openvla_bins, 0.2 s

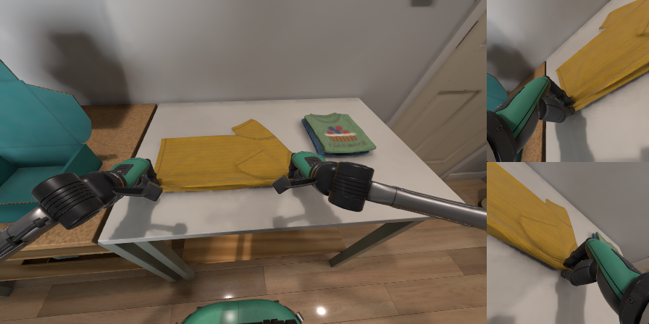R 140 48 497, -3 51 86, -7 -86 51, 0, tips 14 36 125, 19 51 126, 4 50 127, -12 48 122, -28 50 109. L -242 64 473, -2 51 86, 6 86 -51, 0, tips 14 -37 125, 21 -50 125, 3 -48 126, -12 -48 122, -28 -50 109. Base. Camera 422, 1 -66 -75

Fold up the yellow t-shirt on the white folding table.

128 128 127 128 128 128 42 127 107 134 129 147 131 128 141 130 128 140 128 128 141 128 128 128 128 128 128 128 48 127 151 134 129 112 130 128 112 130 128 118 128 128 115 128 128 128 128
